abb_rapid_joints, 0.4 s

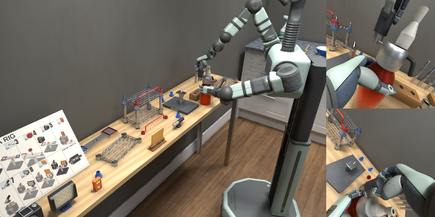R joints 154 2 10 124 24 3 24, 495 -226 253, 1 0 -100, 91 -40 1, 26, tips 13 20 104, 18 58 105, 3 58 106, -10 52 102. L joints 66 -8 57 79 -34 45 -23, 450 -266 120, 13 -95 -27, -99 -14 -1, 69, tips 14 1 105, 18 -82 106, 3 -79 107, -10 -82 104. Torso joints 837. Base. Camera 428 1490 914, 16 -86 -49, -98 -18 1
T_ROB_R: MoveAbsJ [154.0,2.3,10.1,123.6,23.9,3.2,24.1], vmax, fine, tool0;
T_ROB_R: g_MoveTo 25.9;
T_ROB_R: Set_thumb [12.8,19.6,104.3];
T_ROB_R: Set_index [17.6,58.3,105.4];
T_ROB_R: Set_middle [2.8,57.9,105.6];
T_ROB_R: Set_ring [-10.2,51.9,102.5];
T_ROB_L: MoveAbsJ [66.4,-7.5,56.9,79.0,-34.2,45.4,-23.1], vmax, fine, tool0;
T_ROB_L: g_MoveTo 69.1;
T_ROB_L: Set_thumb [13.8,1.3,105.3];
T_ROB_L: Set_index [17.9,-81.7,106.2];
T_ROB_L: Set_middle [3.3,-79.2,106.8];
T_ROB_L: Set_ring [-9.9,-82.0,104.4];
Set_torso [837.3];
Set_base [0.0,0.0,0.0];

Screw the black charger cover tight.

T_ROB_R: MoveAbsJ [145.0,-10.4,15.9,106.8,45.2,-29.5,68.4], vmax, fine, tool0;
T_ROB_R: g_MoveTo 11.4;
T_ROB_R: Set_thumb [15.5,50.0,92.6];
T_ROB_R: Set_index [17.0,40.2,99.5];
T_ROB_R: Set_middle [3.7,46.8,101.5];
T_ROB_L: MoveAbsJ [66.3,-7.7,56.8,78.8,-34.3,45.5,-23.1], vmax, fine, tool0;
T_ROB_L: g_MoveTo 54.4;
T_ROB_L: Set_thumb [13.0,-34.5,104.2];
T_ROB_L: Set_index [16.7,-68.2,108.4];
T_ROB_L: Set_middle [4.3,-63.5,105.0];
T_ROB_L: Set_ring [-9.3,-74.5,105.3];
Set_base [0.0,-0.1,0.0];
